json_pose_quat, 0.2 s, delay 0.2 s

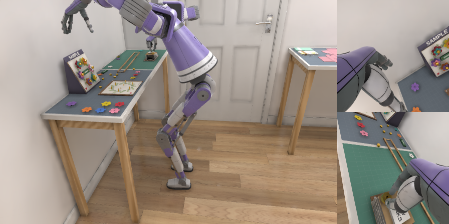R 270 -489 885, 0 0 -100, 72 70 0, 2, tips 15 33 124, 16 58 125, 6 44 74, -10 40 66. L 398 325 1180, 0 0 -100, -100 0 0, 96, tips 15 12 123, 21 -106 124, 4 -106 125, -13 -107 122. Base. Camera -210 1368 1346, 17 -86 -48, -98 -17 -5
{"right": {"position": [0.270, -0.489, 0.885], "rotation": [0.001, 0.389, 0.921, 0.000], "gripper": 0.002, "thumb": [0.015, 0.033, 0.124], "index": [0.016, 0.058, 0.125], "middle": [0.006, 0.044, 0.074], "ring": [-0.010, 0.040, 0.066]}, "left": {"position": [0.398, 0.325, 1.180], "rotation": [0.000, -0.707, 0.707, 0.000], "gripper": 0.096, "thumb": [0.015, 0.012, 0.123], "index": [0.021, -0.106, 0.124], "middle": [0.004, -0.106, 0.125], "ring": [-0.013, -0.107, 0.122]}, "base": [0.000, 0.000, 0.000]}

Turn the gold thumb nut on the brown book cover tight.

{"right": {"position": [0.270, -0.487, 0.886], "rotation": [-0.002, -0.020, 1.000, -0.001], "gripper": 0.003, "thumb": [0.015, 0.033, 0.125], "index": [0.016, 0.060, 0.126], "middle": [0.006, 0.043, 0.074], "ring": [-0.010, 0.040, 0.067]}, "left": {"position": [0.399, 0.325, 1.180]}}
